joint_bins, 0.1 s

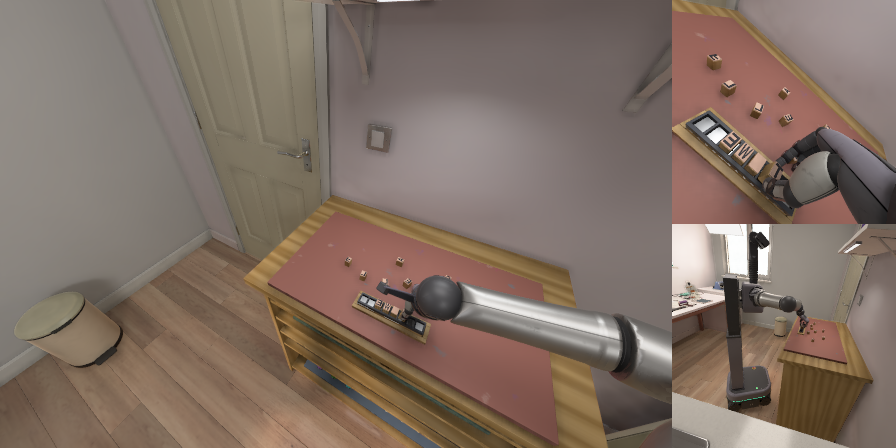R joints 110 68 62 132 -121 -74 106, 433 -170 917, -5 23 -97, 84 -52 -16, 9, tips 13 23 104, 13 53 106, 5 36 60, -8 34 53. Torso joints 760. Base. Head 0 40. Camera 135 -2 1442, 76 0 -64, 0 -100 0

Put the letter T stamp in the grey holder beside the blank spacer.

127 119 130 122 135 121 122 0 128 127 128 128 129 127 128 128 128 129 129 127 128 128 128 128 128 128
